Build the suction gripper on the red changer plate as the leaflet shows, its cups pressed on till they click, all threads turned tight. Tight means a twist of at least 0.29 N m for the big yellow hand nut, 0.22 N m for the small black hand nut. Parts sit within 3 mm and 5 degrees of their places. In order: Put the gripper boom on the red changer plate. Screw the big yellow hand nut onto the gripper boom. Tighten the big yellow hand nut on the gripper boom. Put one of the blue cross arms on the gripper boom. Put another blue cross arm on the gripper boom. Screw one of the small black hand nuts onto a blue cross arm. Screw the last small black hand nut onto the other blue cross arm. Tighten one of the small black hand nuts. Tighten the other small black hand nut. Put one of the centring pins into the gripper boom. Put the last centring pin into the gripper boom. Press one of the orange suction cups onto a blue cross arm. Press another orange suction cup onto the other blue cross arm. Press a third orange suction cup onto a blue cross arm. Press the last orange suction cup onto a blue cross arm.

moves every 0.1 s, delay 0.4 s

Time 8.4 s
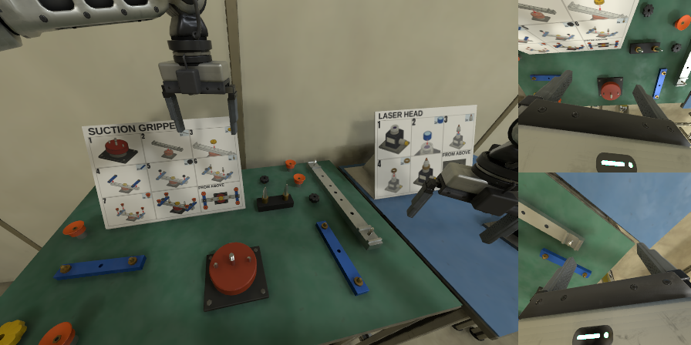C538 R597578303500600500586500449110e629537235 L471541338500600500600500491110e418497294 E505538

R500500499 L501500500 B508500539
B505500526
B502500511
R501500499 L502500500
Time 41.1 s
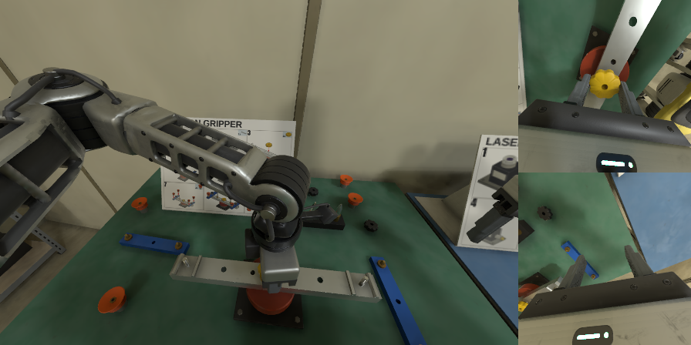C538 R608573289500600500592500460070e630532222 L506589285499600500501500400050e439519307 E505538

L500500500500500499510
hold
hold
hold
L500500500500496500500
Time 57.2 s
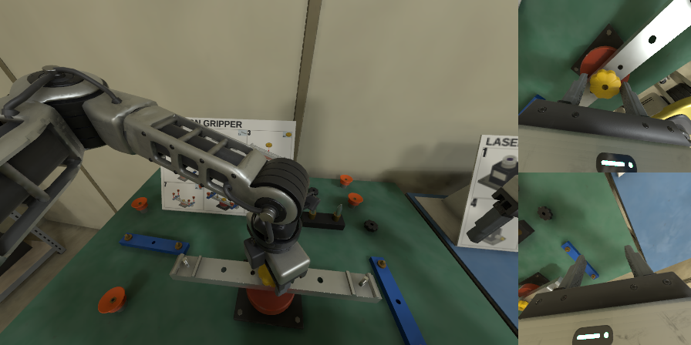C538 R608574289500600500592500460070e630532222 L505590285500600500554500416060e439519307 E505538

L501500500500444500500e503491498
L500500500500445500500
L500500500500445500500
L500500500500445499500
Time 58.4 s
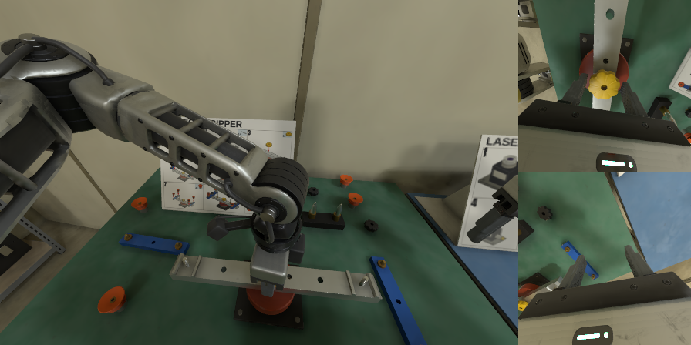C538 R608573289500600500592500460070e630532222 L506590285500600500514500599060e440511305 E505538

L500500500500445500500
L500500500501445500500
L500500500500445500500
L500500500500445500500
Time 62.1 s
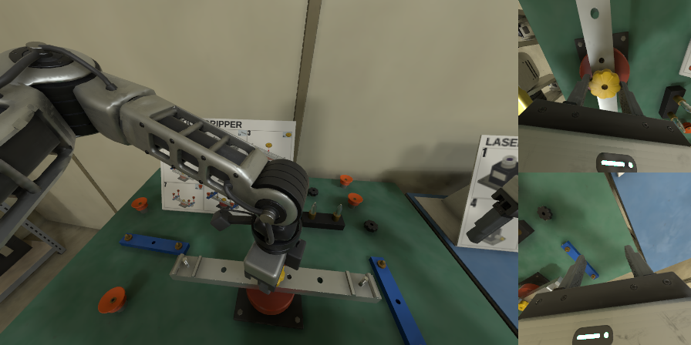C538 R608574289500600500592500460070e630532222 L506590285500600500553500585051e440513306 E505538

L499500501501555500500
L499500501501543500500
L500500501501522500500
L500500501500508500500
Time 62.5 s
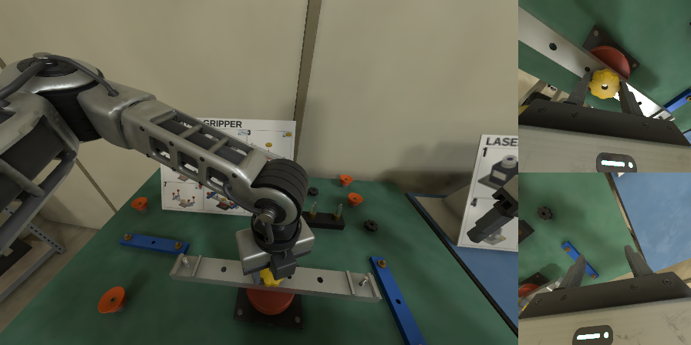C538 R608573289500600500592500460070e630532222 L506590285500600500598500521051e439516306 E505538

hold
hold
hold
L499500501501502500524
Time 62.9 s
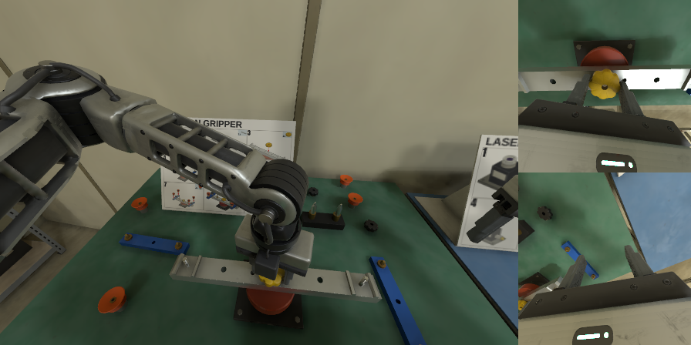C538 R608573289500600500592500460070e630532222 L506590285500600500594500465051e439517307 E505538

hold
hold
hold
hold
hold
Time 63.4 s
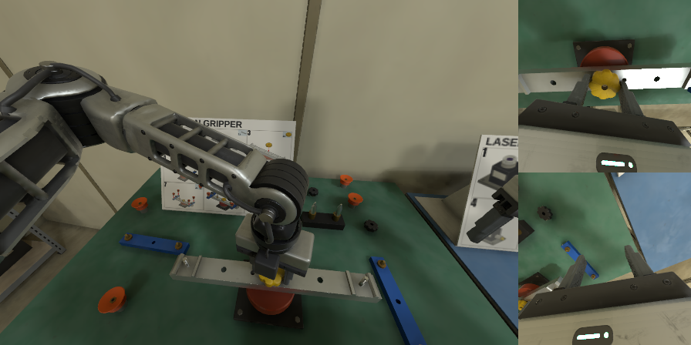C538 R608573289500600500592500460070e630532222 L506590285500600500593500464051e439517307 E505538

L500488499500500500480
L499478501500499500500
L492476508500492500500
L484481515499484500500e477487493
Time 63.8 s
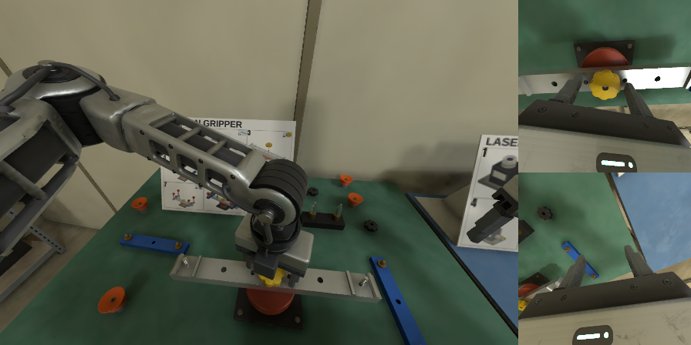C538 R608573289500600500592500460070e630532222 L505590285500600501593500463075e439517307 E505538

L478488520500481500500
L475494522500480500500
L473498521500480500500
L472500520500480500500
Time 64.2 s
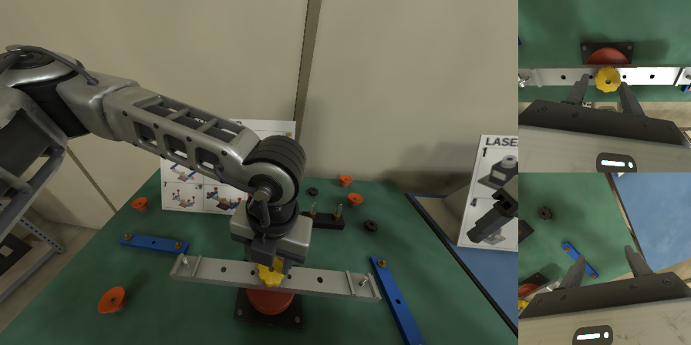C538 R608573289500600500592500460070e630532222 L503582287500600501595500470055e436514305 E505538

L471502519500481500500
L470503518500481500500
L469504517500480501500
L469504516500480501500
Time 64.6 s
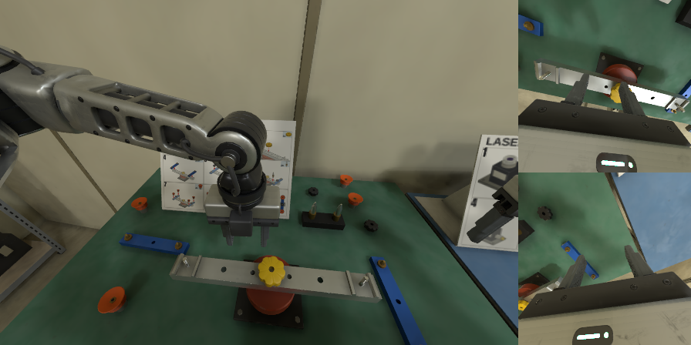C538 R608573289500600500592500460070e630532222 L492579296500600500600500499055e423512302 E505538

L469504515500481500500e475504485
L469505513500481500500e473503483
L468506511501480500500e474505482
L468507510501480500500e476507482
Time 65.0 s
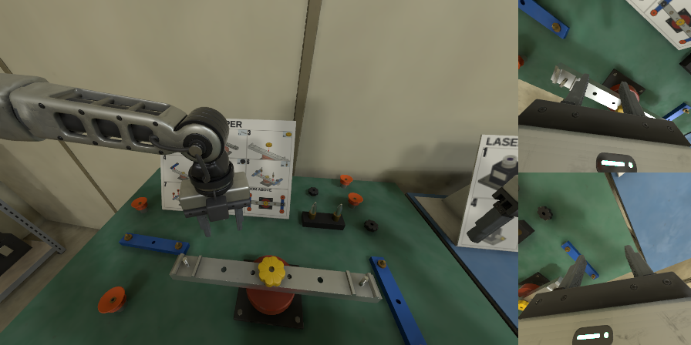C538 R608573289500600500592500460070e630532222 L479581303500600500596500528055e410514297 E505538

L467508509500481500500e477507481
L467508507500481500500
L467508506500480501500
L467509504500480501500
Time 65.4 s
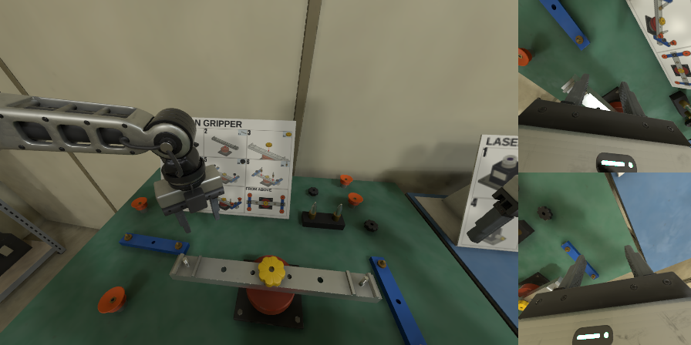C538 R608573289500600500592500460070e630532222 L466583309500600501584499554055e399516290 E505538

L467510503500481500500
L467511502500481500500
L467512501500480500500
L468513499500480500500
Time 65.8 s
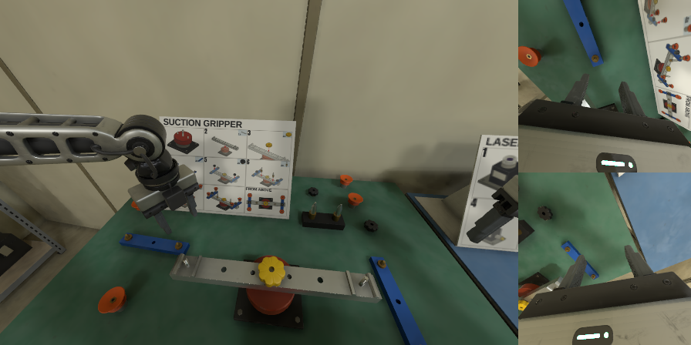C538 R608573289500600500592500460070e630532222 L452587312500600500565500576055e389520281 E505538

L470516498500481500500
L473517498500482501500
L482515499500486501500
L491511499500492500500
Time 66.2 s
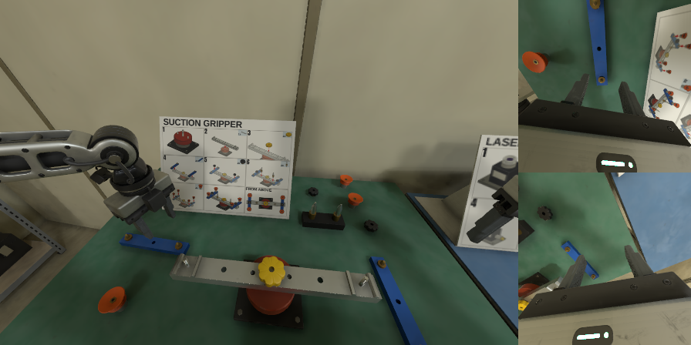C538 R608573289500600500592500460070e630532222 L438592312500600500540500592055e381524271 E505538

L497506500500496500500
L499503501
hold
L500500500500500500500
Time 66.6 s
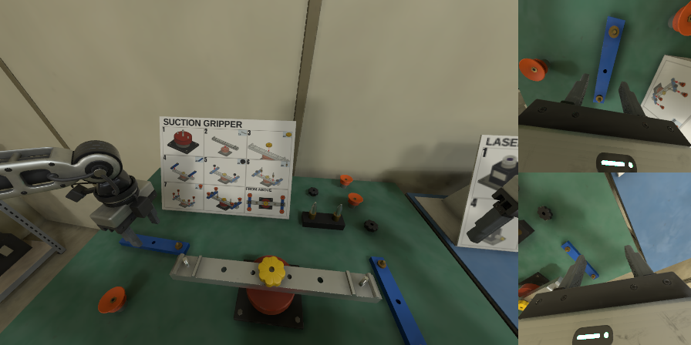C538 R608573289500600500592500460070e630532222 L428598312500600500518500598055e377529264 E505538

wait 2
L501509500
L502518501
L501522500
L500521500e504501507
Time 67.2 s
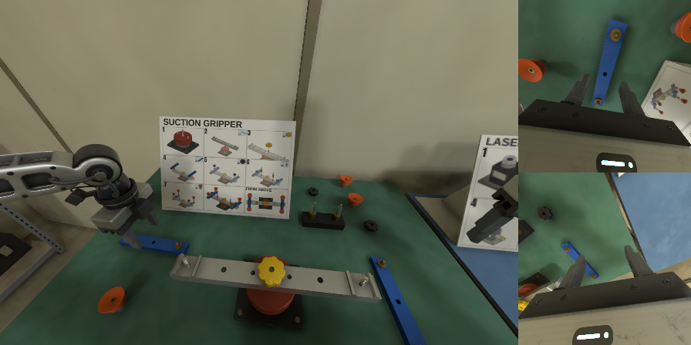C538 R608573289500600500592500460070e630532222 L428599312500600500515500599055e376529263 E505538

L500516500
L500511501
L500506500
L500503500
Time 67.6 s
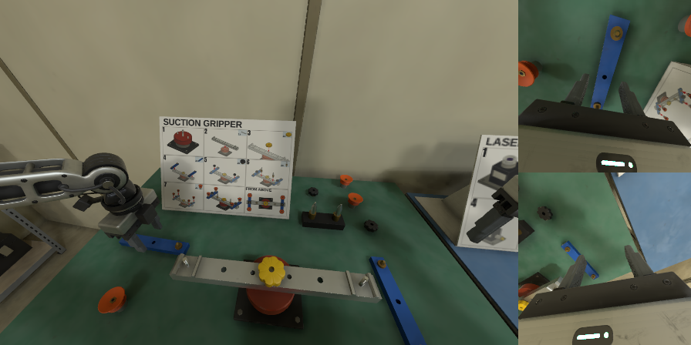C538 R608573289500600500592500460070e630532222 L428605312500600500516500599055e377530265 E505538

hold
hold
hold
L500499500500501500460
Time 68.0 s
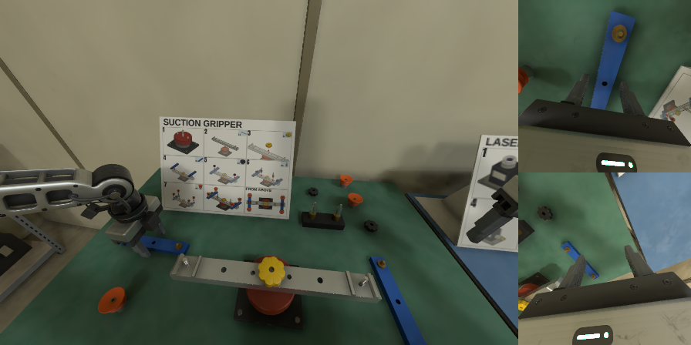C538 R608574289500600500592500460070e630532222 L428611312500600500515500599055e378531267 E505538

L500500500500501500460
L500500500500500500474
hold
hold
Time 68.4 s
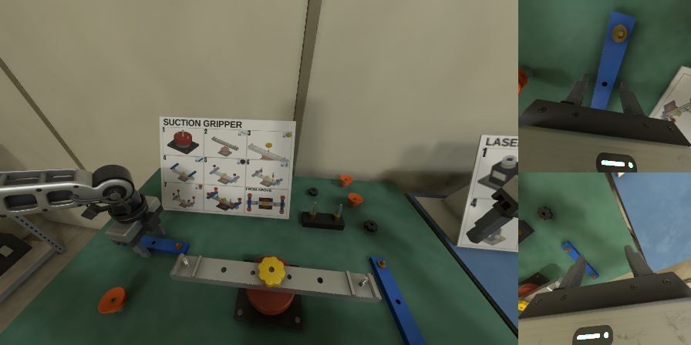C538 R608574289500600500592500460070e630532222 L428611312500600500516500599054e378531267 E505538

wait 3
L500492500500503500500
L500482500500506500500
L501472500500512500500
L501466499500517500500
L502464498500519500500
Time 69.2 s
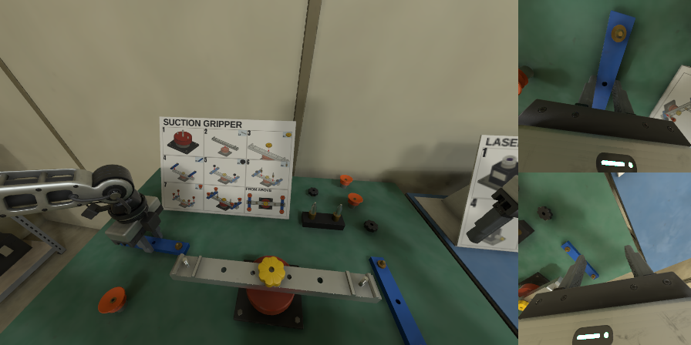C538 R608574289500600500592500460070e630532222 L428611312500600500517500599029e378531267 E505538

L503464498500519500500
L505464497500519500500
L506465496500519500500
L508466495500519500500
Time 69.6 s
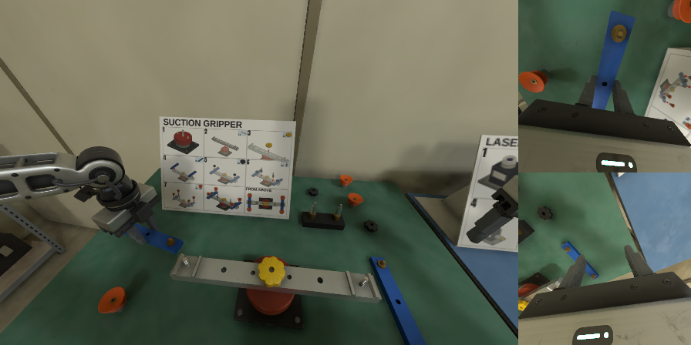C538 R608574289500600500592500460070e630532222 L428599312500600500536500593029e377529264 E505538

L510467494499518500500e503489504
L512468492499519500500e504485504
L515469490500519500500e504488505
L519473488500519500500e506488508
